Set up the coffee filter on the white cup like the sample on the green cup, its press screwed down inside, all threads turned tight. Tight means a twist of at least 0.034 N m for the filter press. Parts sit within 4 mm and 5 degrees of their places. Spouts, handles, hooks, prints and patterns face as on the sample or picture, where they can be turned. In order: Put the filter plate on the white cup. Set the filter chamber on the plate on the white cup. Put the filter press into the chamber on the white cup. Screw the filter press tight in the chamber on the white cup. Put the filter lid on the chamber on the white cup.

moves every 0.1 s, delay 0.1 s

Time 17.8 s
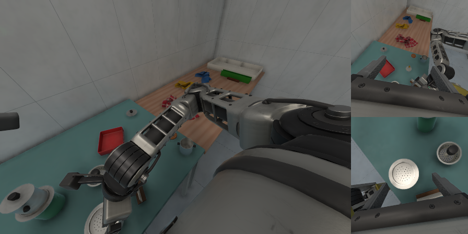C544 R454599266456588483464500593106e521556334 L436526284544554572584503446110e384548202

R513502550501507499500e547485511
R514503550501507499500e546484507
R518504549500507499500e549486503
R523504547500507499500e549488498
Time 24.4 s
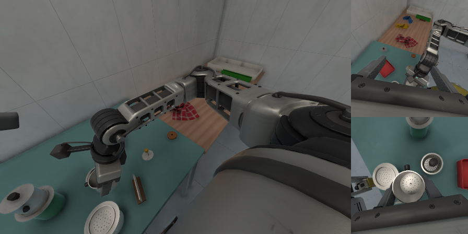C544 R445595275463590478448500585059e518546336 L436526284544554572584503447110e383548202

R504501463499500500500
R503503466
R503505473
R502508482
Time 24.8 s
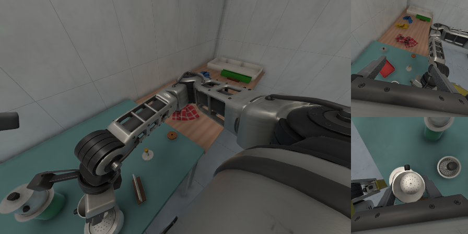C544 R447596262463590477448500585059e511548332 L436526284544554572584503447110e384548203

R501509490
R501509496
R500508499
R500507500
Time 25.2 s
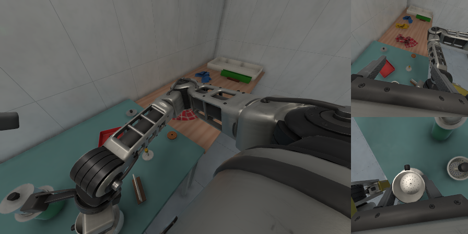C544 R448600257463590477448500585059e507552330 L436526284544554572584503446110e384548202

R500505500
R500504500
R500503500
R501502500
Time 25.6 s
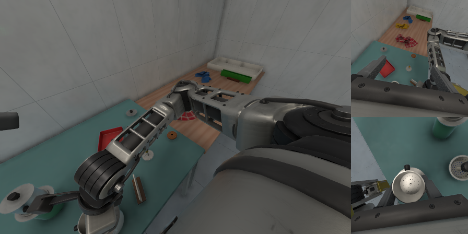C544 R447602257463590477448500585059e508553329 L436526284544554572584503446110e384548202

hold
hold
hold
R500501500500500500525
hold
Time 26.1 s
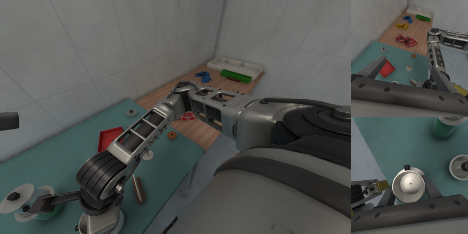C544 R448603257463590477448500585059e508553329 L436526284544554572584503447110e384548202

hold
hold
hold
hold
R506484504 L499508507498495501460
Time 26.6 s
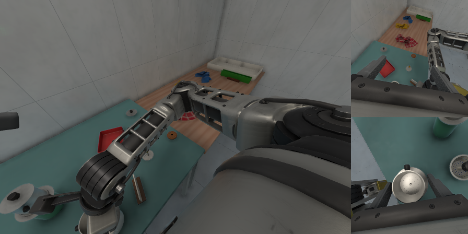C544 R448603257463590477448500585084e508553329 L436526284544554572584503447110e384548202

R513468509e509478511 L498516514495489503460
R518464517500502500500 L499521518493486503460
R521470525500505500500 L498523519492484503478
R521486537499509501500 L498525520491483503500
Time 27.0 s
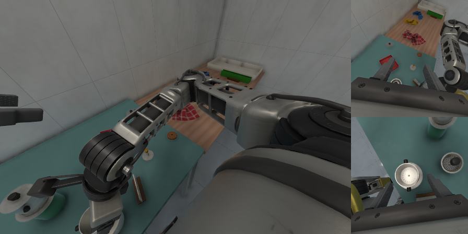C544 R455590264462590478451500587084e516545336 L435534291527562573593503463059e384546208

R520503547499513502474 L499525520491483503500
R520513552499516502500 L500526519491483502500
R519516552499516502500 L500526518491483501500
R518517552499516502500e560499498 L502526516491483501500
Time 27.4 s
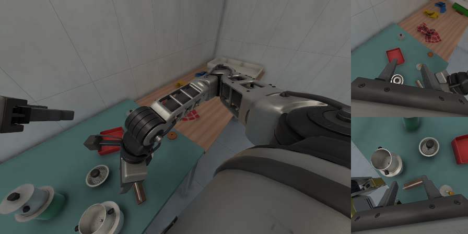C544 R462592282456588485468500595058e535545340 L435544298509571569599502485059e386545217

R517517552500516502500e554496495 L504527515491483501500
R513516554500515502500 L505527514491483500500
R509515555500515502500 L505526514491483499500
R503514556500516502500 L506526513491484498500
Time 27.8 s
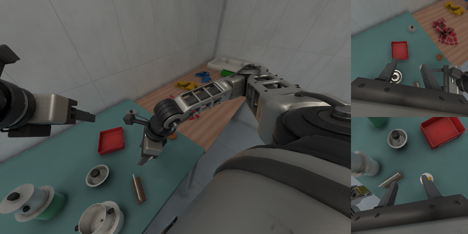C544 R468599305451587495490501600058e559544338 L436556305493580559599502510059e391544229

R498512557500516502500 L508527512491484498500e516500524
R492511557501516502500 L510527510491484497500e516495523
R486509556501516503500 L511526510491483497500e514491521
R481507554501516503500 L512527509491483496500e515493520
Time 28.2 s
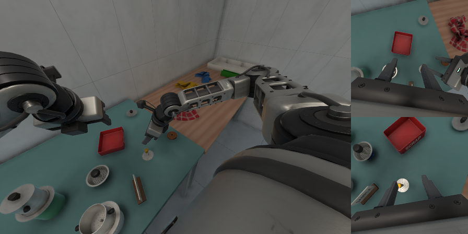C544 R465605333448585509517501598058e564545336 L441569311482589542593501537059e399543242

R478506554501516502500 L513526508492484495500e517498519
R475505552501516502500 L515526507492484495500e517498518
R472503550501516503500 L515526506492484495500e518501517
R469502549502516503500 L517525505493484494500e519507515
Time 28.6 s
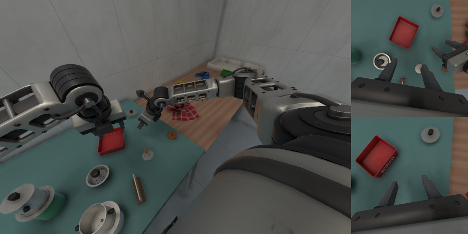C544 R455607355449583522540501592058e554547338 L447580314480594526581501558059e406543251

R467501548502516502500 L518526504493484493500
R465501546502515502500 L518525504493483493500
R467500543502515502500 L519525503493483493500
R473500534501512502500 L521524502494484493500
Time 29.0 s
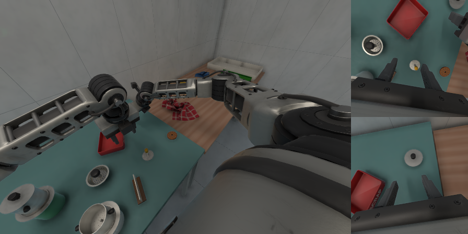C544 R441608375453581535560500580058e536551338 L455591316485598511564501577059e415548256

R480499524501509501500 L521524502495484492500
R489499512 L521523501496484492500
R495499504 L521521501496485492500
L518517501497488493500
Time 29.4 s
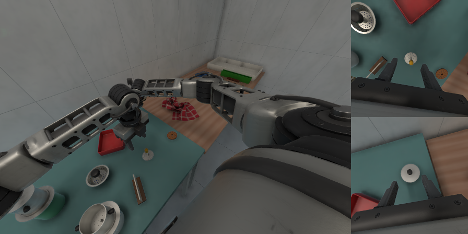C544 R436608382455581539566500575058e527551337 L463600316494600503546500589059e421553258

L513512501498491495500
L506507500499495497500
hold
hold
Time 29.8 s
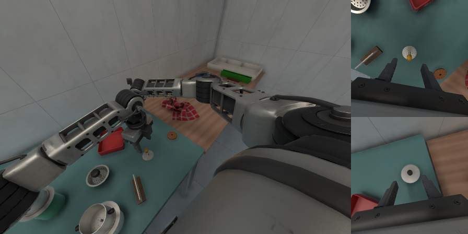C544 R435608382455580539566500575058e527551337 L467605317500600500536500593059e425557258

hold
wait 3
L501500500e498494502
Re501497501 Le494484504
Le492476505
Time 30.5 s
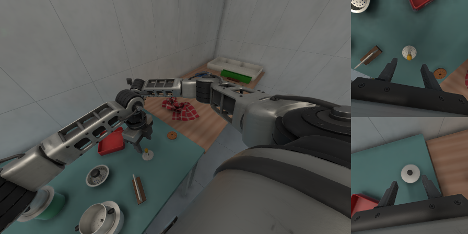C544 R435608382455580539566500575058e527550337 L467605317500600500536500593059e424554259

R500500500 Le493471506
R500501500500501500500 Le494469505
Le497470505
Le499473504
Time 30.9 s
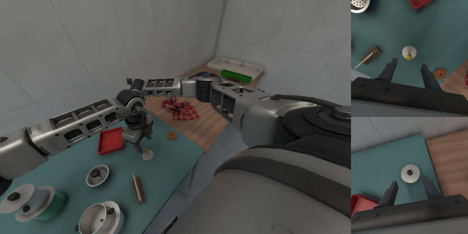C544 R435608382455580539567500575058e527550337 L467605317500600500536500593059e422545261

hold
hold
R500499500
hold
